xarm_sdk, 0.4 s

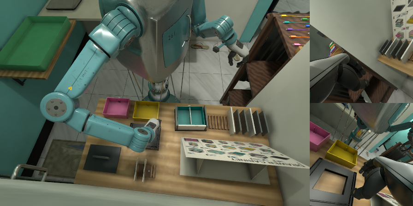R 224 -355 113, 0 -3 -100, -14 99 -3, 51, tips 15 14 124, 21 80 126, 4 80 125. L 391 152 227, 8 7 -99, -96 -25 -9, 16, tips 15 -31 124, 21 -62 125, 4 -62 125. Base. Camera 420 -530 878, -32 36 -88, 81 58 -6
right.set_servo_cartesian([224.4, -355.0, 113.1, -178.5, 0.0, -172.2])
right.set_gripper_position(455)
right.move_thumb(15.4, 13.7, 124.4)
right.move_index(21.1, 80.2, 125.7)
right.move_middle(3.9, 80.1, 125.0)
left.set_servo_cartesian([390.6, 151.8, 227.0, -174.6, 2.4, -75.1])
left.set_gripper_position(144)
left.move_thumb(15.3, -31.0, 124.4)
left.move_index(21.1, -62.2, 125.4)
left.move_middle(4.2, -62.4, 125.4)
base.move(0.0, 0.0, 0.0)

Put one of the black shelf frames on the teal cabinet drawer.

right.set_servo_cartesian([203.6, -410.6, 85.8, -179.6, 0.3, -155.7])
right.set_gripper_position(453)
right.move_index(21.0, 80.2, 125.6)
right.move_middle(3.9, 80.2, 124.9)
left.set_servo_cartesian([390.3, 151.9, 227.1, -174.6, 2.5, -75.1])
left.set_gripper_position(145)
left.move_thumb(15.4, -30.8, 124.4)
left.move_index(21.0, -62.2, 124.7)
left.move_middle(4.3, -62.6, 125.5)
